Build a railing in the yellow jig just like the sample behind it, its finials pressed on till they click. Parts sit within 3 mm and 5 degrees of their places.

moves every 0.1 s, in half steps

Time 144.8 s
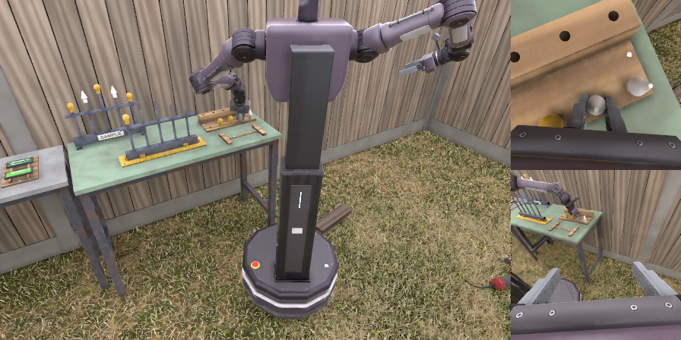C534 R667610608426549546553500585110e658536523 L478703684499593536600500501024e441617595

L491452494502498500500
L473436482500490500500
L452428468500484500500
L437424462500478500500
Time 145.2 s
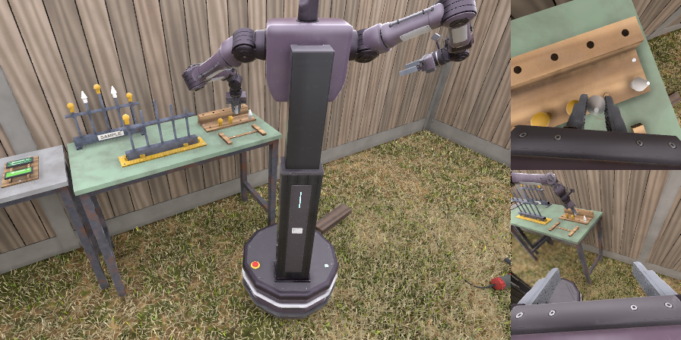C534 R667610608426549546553500585110e658536523 L471688680496593537599500510024e435612591

L430428457498474500500
L426432454498474500500
L425434452500474500500
L421438449500472500500
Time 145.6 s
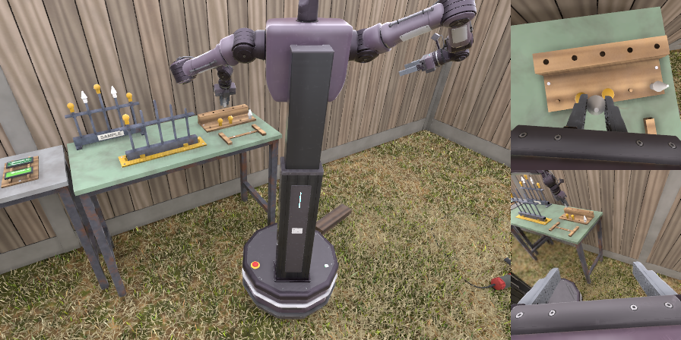C534 R667610608426549546553500585110e658536523 L455673670489593536595500530024e425602583

L419442447500472500500
L420450443498474500500
L418456441498474500500
L415462438500474500500
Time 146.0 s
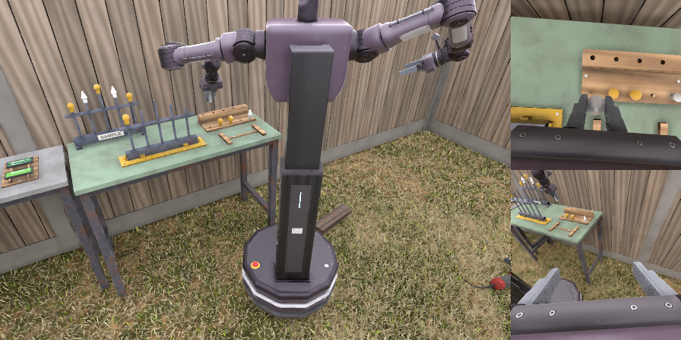C534 R667610608426549546553500585110e658536523 L437662658482593532587500549024e417585572

L415468436500474500500
L415472434500474500500
L415474434500474500500e510388459
L415472434500474500500
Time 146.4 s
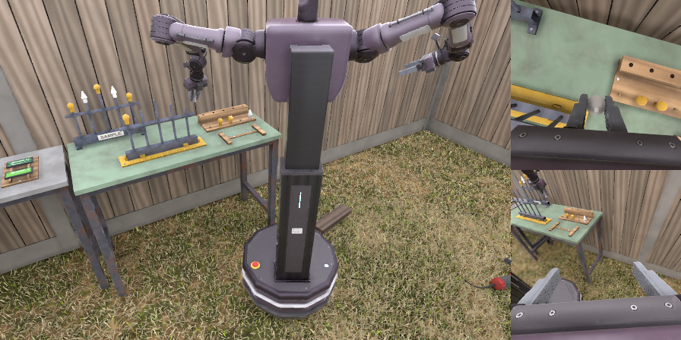C534 R667610608426549546553500585110e658536523 L418656643476593528575500566024e417558562

L415474434500474500500
L413476434500474500500
L413474434500474500500
L415474434500474500500
